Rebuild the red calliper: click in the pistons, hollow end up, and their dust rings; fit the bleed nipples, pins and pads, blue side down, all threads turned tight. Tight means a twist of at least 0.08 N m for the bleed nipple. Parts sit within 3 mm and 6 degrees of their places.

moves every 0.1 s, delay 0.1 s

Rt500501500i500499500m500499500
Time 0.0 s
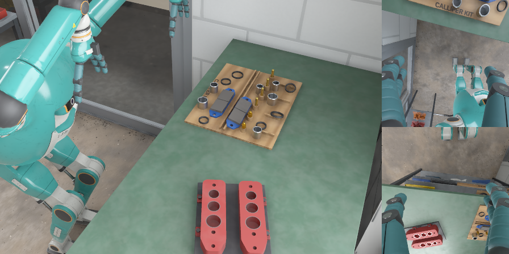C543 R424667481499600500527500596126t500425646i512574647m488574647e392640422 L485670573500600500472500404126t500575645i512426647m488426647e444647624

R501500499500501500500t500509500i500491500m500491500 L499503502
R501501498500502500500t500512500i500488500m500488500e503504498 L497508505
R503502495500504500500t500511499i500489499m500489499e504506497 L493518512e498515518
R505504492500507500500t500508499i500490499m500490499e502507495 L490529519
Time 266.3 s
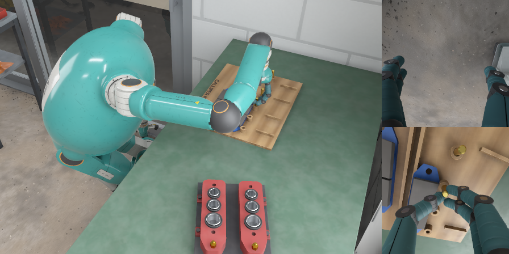C543 R554721526506600503600494493000t500491644i512510647m488503644e519681460 L434893644501600500509500400126t500575645i512426647m488426647e411765660

Ri500488495
R500499500
R500496500
R500491500
R500487500
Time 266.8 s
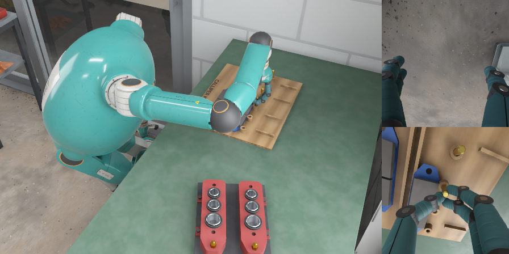C543 R554720526506600503600494493000t500491644i512509647m488501644e519681460 L434893644501600500509500400126t500575645i512426647m488426647e411765660

R500484500
R500479499
R499474497e496483501
R498474486e489478492
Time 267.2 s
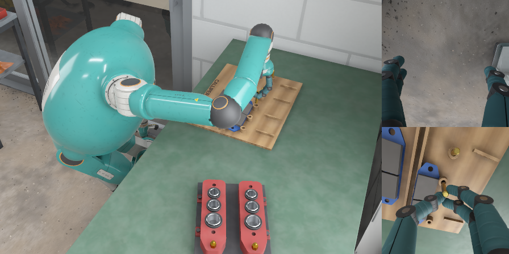C543 R554713526506600503600494493000t500491644i512510647m488501644e519678461 L434893644501600500509500400126t500575645i512426647m488426647e411765660

R496477471e484485481
R493483453e477495468
R491490440e468498459
R489494434
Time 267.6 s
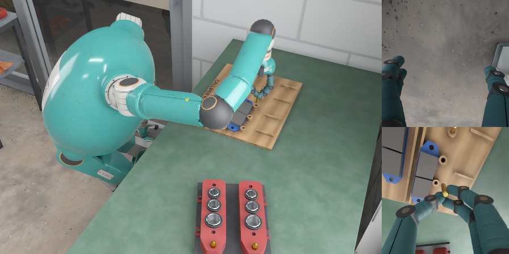C543 R552703511506600503600494493000t500491644i512509647m488501644e512672453 L434893644501600500509500400126t500575645i512426647m488426647e411765660

R489495434
R489497434
R490499433
R490500433
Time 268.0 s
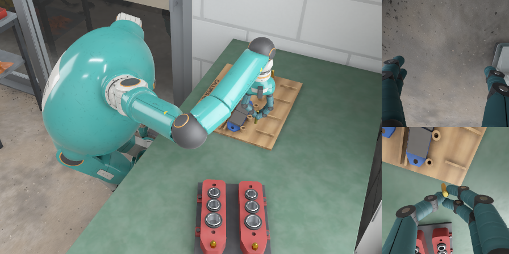C543 R547701482506600504600494493000t500491644i512509647m488501644e495672436 L434893644501600500509500400126t500575645i512426647m488426647e411765660

R489502434
R489504434
R490505434
R490506436
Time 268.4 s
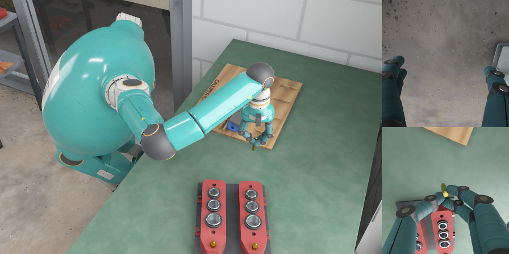C543 R542703454506600504600494493000t500491644i512509647m488501644e477672426 L434893644501600500509500400126t500575645i512426647m488426647e411765660

R490507440499499501500
R492510455
R496512472499500500500
R498508487
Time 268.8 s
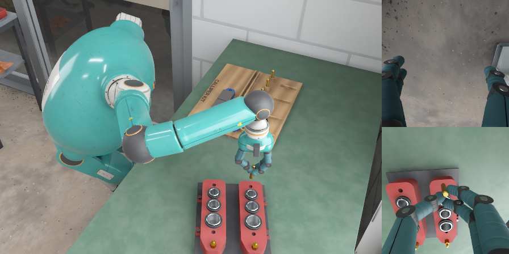C543 R538705433505600504600495494000t500491644i512509647m488501644e465671424 L434893644501600500509500400126t500575645i512426647m488426647e411765660

R499503496t500508497i500487494
hold
hold
hold
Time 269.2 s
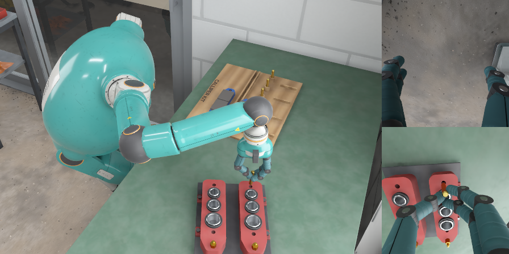C543 R538708430505600503600495494000t500491645i512509647m488501644e463671423 L434893644501600500509500400126t500575645i512426647m488426647e411765660

R501501500502500498500
R501502499503500497500
R500503499
R500503500
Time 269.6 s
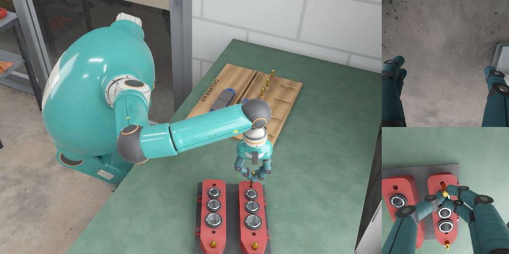C543 R538708430508600505599492493000t500491645i512509647m488501644e462671423 L434893644501600500509500400126t500575645i512426647m488426647e411765660

R500503500
R500503500
R500504500
R500505500
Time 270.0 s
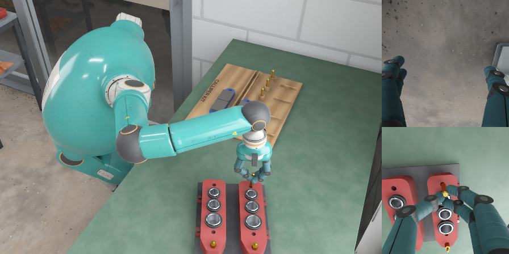C543 R538710430508600506599492493000t500491645i512509647m488501644e461671423 L434893644501600500509500400126t500575645i512426647m488426647e411765660

R500505500
R500505500501500500500
R500505500
R500505500500500500500
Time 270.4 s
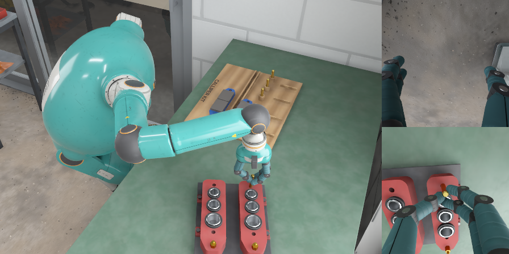C543 R538712430508599506599492493000t500491645i512509647m488501644e461671423 L434893644501600500509500400126t500575645i512426647m488426647e411765660

R500505500
R500505500
R500505500
R500505500
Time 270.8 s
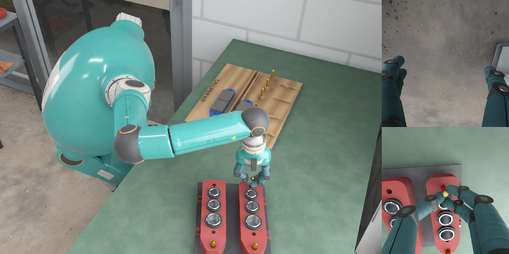C543 R538714430508599506599492493000t500491645i512509647m488501644e460671423 L434893644501600500509500400126t500575645i512426647m488426647e411765660

R500505500
R500505500
Rt500506498i500488495m500499500
Rt500503499i500491496m500502501
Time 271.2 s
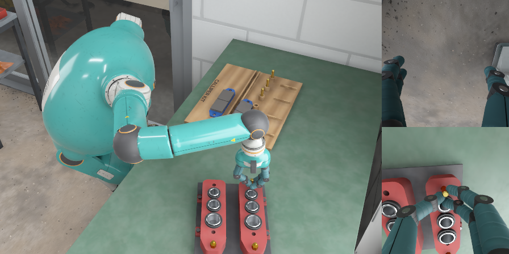C543 R538716430508599506599492493000t500491645i512509647m488501644e460671423 L434893644501600500509500400126t500575645i512426647m488426647e411765660

Rt500502499
Ri500492497m500502501
Rt500502499i500494497
Rt500501500i500498499m500499500
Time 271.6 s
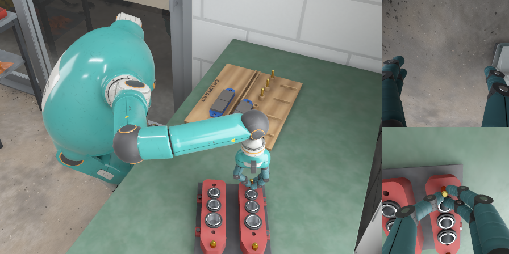C543 R538716430508599506599492493000t500490645i512509647m488503645e460671423 L434893644501600500509500400126t500575645i512426647m488426647e411765660

R500498500t500499500i500501500m500500499
R500497500t500498500i500502500m500502500
R500497500t500497500i500503500m500504500
R500494500t500496500i500504500m500505501
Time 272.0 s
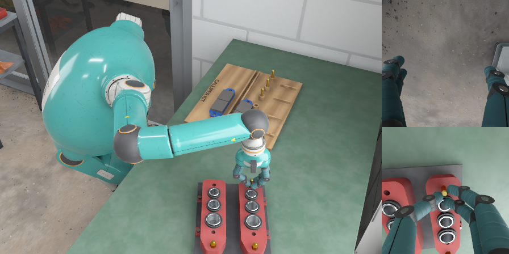C543 R538715430508599506599492493003t500488646i512511647m488504644e460671423 L434893644501600500509500400126t500575645i512426647m488426647e411765660

R500489500t500492500i500509500m500513501
R500483500m500513502
R500481501
R501487501m500505501
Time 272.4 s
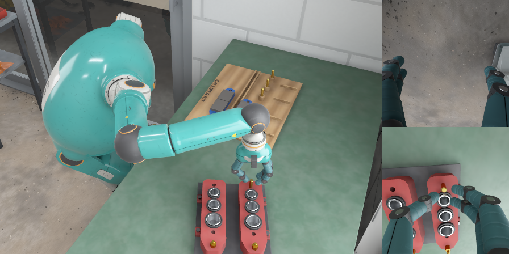C543 R538710430508599506599492493020t500480646i512519647m488516646e461671423 L434893644501600500509500400126t500575645i512426647m488426647e411765660

R501496503m500503500
R503498515
R506497529m500501500
R510495546
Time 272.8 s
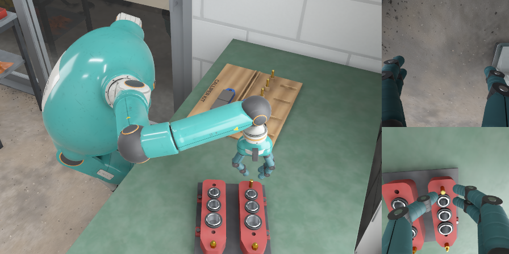C543 R538707432508599506599492493023t500479646i512520647m488519646e463671423 L434893644501600500509500400126t500575645i512426647m488426647e411765660

R512494560
R513494566499500501500
R514495567e543504514
R514497567e543501518
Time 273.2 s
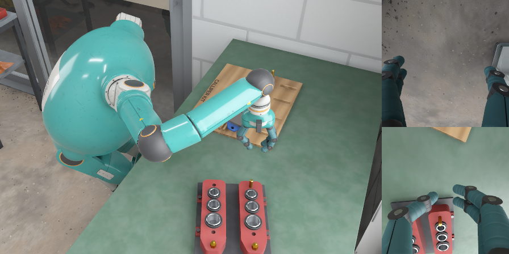C543 R544705459507600505600493493023t500479646i512520647m488520646e475673426 L434893644501600500509500400126t500575645i512426647m488426647e411765660

R513497567
R513499567
R514499567500500500500
R514501567
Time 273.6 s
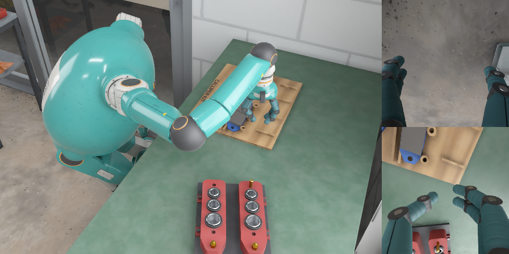C543 R550704488507600504600493494023t500479646i512520647m488520646e494674435 L434893644501600500509500400126t500575645i512426647m488426647e411765660

R513503567500500501500e541498542
R513505567e538496547
R513506566500500500500
R513512564
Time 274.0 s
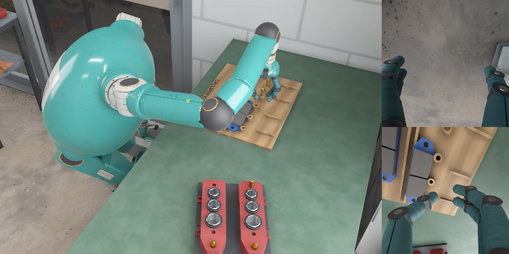C543 R556705516506600504600495493023t500479646i512520647m488520646e513673453 L434893644501600500509500400126t500575645i512426647m488426647e411765660

R512517559499500500500
R509519544
R505517528
R502511512
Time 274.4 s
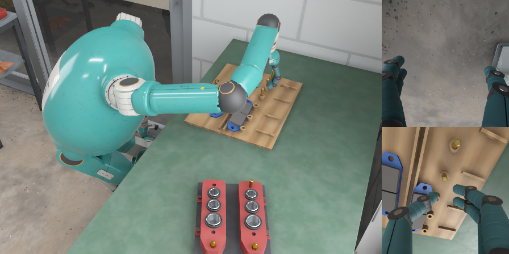C543 R561712538505600502600495493024t500479646i512520647m488520646e524675473 L434893644501600500509500400126t500575645i512426647m488426647e411765660

hold
R500500500
hold
R500501500t500504500i500495500m500496500
R500509500t500505500i500494500
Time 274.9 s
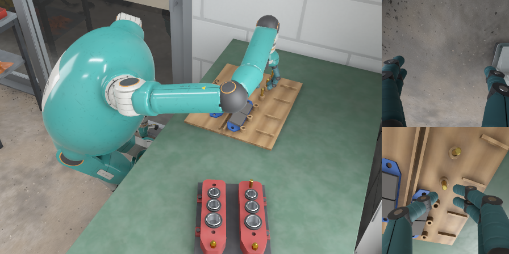C543 R561714540505600503600495493023t500479646i512520647m488520646e525676476 L434893644501600500509500400126t500575645i512426647m488426647e411765660

R499517500t500505500i500494500m500495500
R499517500t500505500i500494500m500495500e499504495
R500511500501500499500t500505500i500494500m500495500e499503495
R500504500t500505500i500494500m500495500e500502498
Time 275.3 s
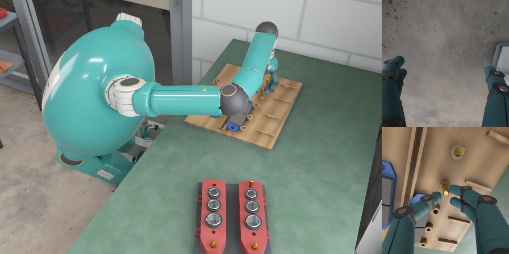C543 R561720541506600503600495493010t500486646i512513647m488514646e525678474 L434893644501600500509500400126t500575645i512426647m488426647e411765660

Rt500505500i500494499m500495500
Rt500501500i500499499m500495500
Rm500495500
Rt500499499m500495500
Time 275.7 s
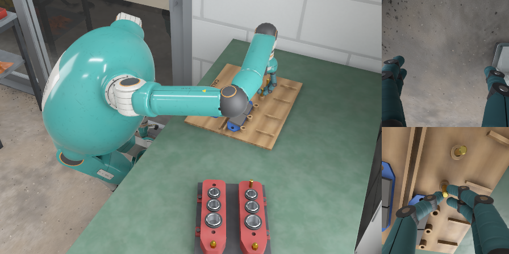C543 R561721541506600503600494493004t500489646i512511647m488508647e525679474 L434893644501600500509500400126t500575645i512426647m488426647e411765660

Rt500506498i500494498m500498499
Rt500511496i500491497m500496497
Rt500513494i500489496m500495496
Rt500511495i500488495
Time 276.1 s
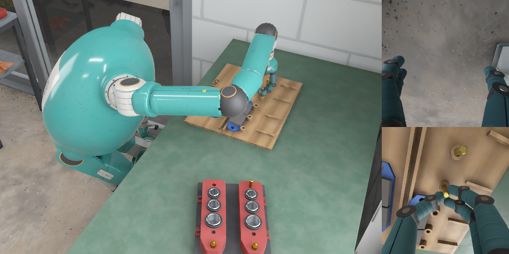C543 R561721541506600503600494493000t500491645i512511647m488503645e525679474 L434893644501600500509500400126t500575645i512426647m488426647e411765660

Ri500487495
R500500500t500509496
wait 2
R500496500
R501491500
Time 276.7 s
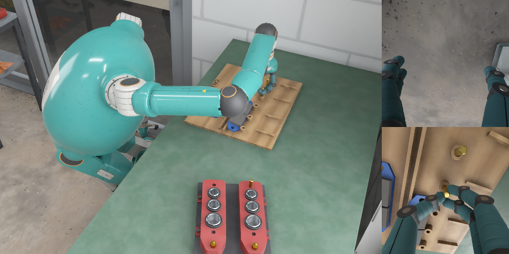C543 R561721541506600503600494493000t500492645i512511647m488502643e525679474 L434893644501600500509500400126t500575645i512426647m488426647e411765660

R501486500
R500483499
R500478499
R500474497
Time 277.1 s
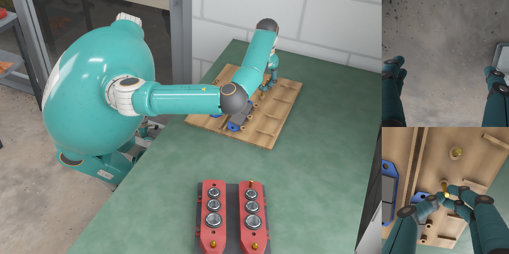C543 R561716540506600503600494493000t500492645i512511647m488502643e525677475 L434893644501600500509500400126t500575645i512426647m488426647e411765660

R498470486e491479492
R495468471e486476481
R492472454e479480466
R491480442e473485456
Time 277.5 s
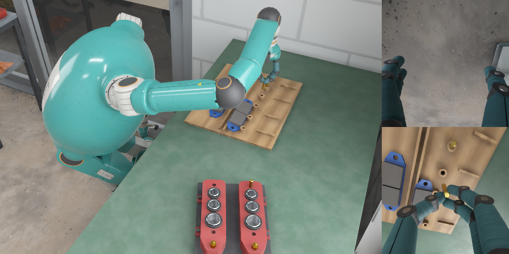C543 R560703534506600503600494493000t500492645i512511647m488502643e522669471 L434893644501600500509500400126t500575645i512426647m488426647e411765660

R490488436500500501500t500508497i500486494e470493453
R489493435e470501455
R489497435e469506458
R489497435e467505462
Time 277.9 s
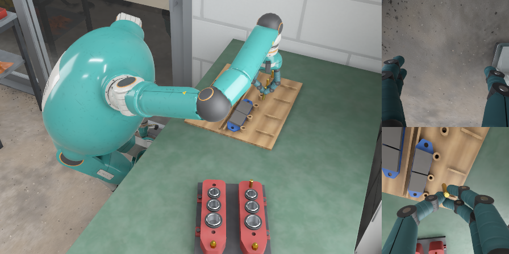C543 R556697508506600504600494494000t500492645i512510647m488502643e509666452 L434893644501600500509500400126t500575645i512426647m488426647e411765660

R490497435e465504466
R489498435
R489499435
R490500435
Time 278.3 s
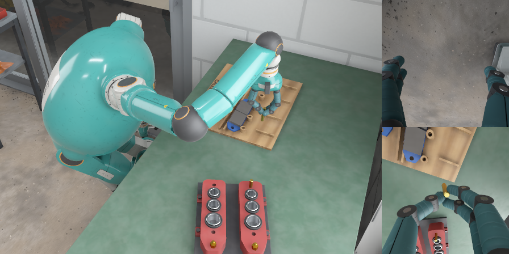C543 R551696480506600504600494494000t500492645i512510647m488502643e494668437 L434893644501600500509500400126t500575645i512426647m488426647e411765660

R490500435499500500500
R489501435
R489501436499500501500
R489502435
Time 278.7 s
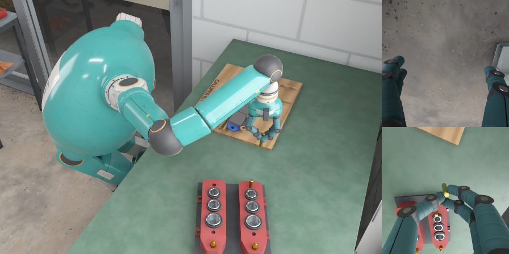C543 R546696452506600504600494494000t500492645i512510647m488502643e480671428 L434893644501600500509500400126t500575645i512426647m488426647e411765660

R490503435
R490504435
R489504436
R489504436
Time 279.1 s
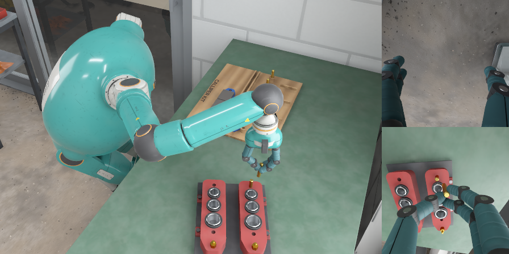C543 R541697424505600504600495494000t500492645i512510647m488502643e471672425 L434893644501600500509500400126t500575645i512426647m488426647e411765660

R490504438
R491506443
R493513457
R496519472
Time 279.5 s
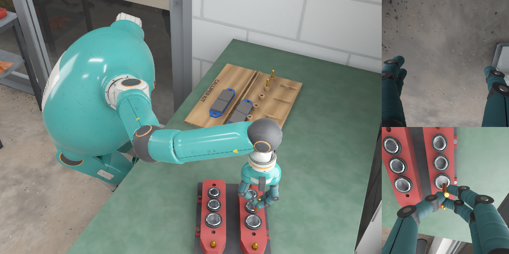C543 R536699398506600504600495493000t500492645i512510647m488502643e472672425 L434893644501600500509500400126t500575645i512426647m488426647e411765660

R499520487
R500517496
R500510500499500500500
R500503501
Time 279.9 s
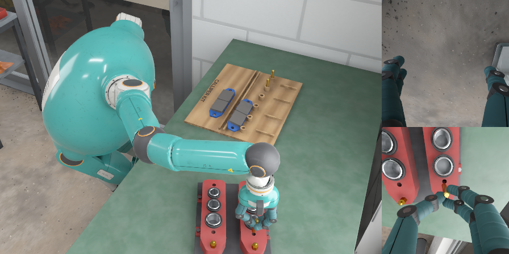C543 R535707390505600503600495494000t500492645i512510647m488502643e471673424 L434893644501600500509500400126t500575645i512426647m488426647e411765660

hold
hold
hold
R501501501501500498500
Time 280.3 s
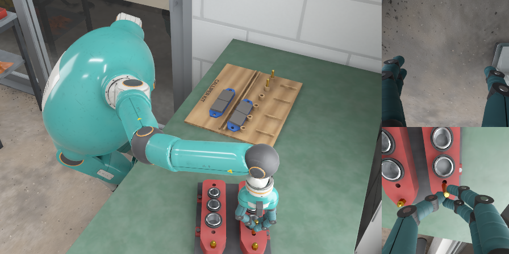C543 R535708390505600503600495494000t500492645i512510647m488502643e471673424 L434893644501600500509500400126t500575645i512426647m488426647e411765660

R501502502503500497500
R500503501
R500503500501500499500
R500503500
